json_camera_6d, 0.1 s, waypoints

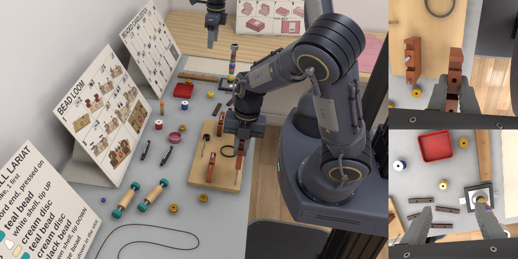R 71 -340 1380, -5 78 62, 29 -58 76, 60. L 135 61 1039, -4 79 62, 98 15 -12, 15. Base. Camera 813, 4 -79 -62
{"right": {"position": [0.071, -0.340, 1.380], "rotation": [-0.956, -0.214, 0.199, 0.288, -0.583, 0.759], "gripper": 0.060}, "left": {"position": [0.135, 0.061, 1.039], "rotation": [0.183, -0.600, 0.779, 0.982, 0.147, -0.118], "gripper": 0.015}, "base": [0.000, 0.000, 0.000]}

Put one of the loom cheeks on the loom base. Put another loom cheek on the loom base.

{"right": {"position": [0.071, -0.340, 1.380], "rotation": [-0.955, -0.216, 0.203, 0.293, -0.582, 0.759], "gripper": 0.060}, "left": {"position": [0.135, 0.067, 1.043], "rotation": [0.179, -0.603, 0.778, 0.983, 0.144, -0.114], "gripper": 0.000}, "base": [0.000, 0.000, 0.000]}
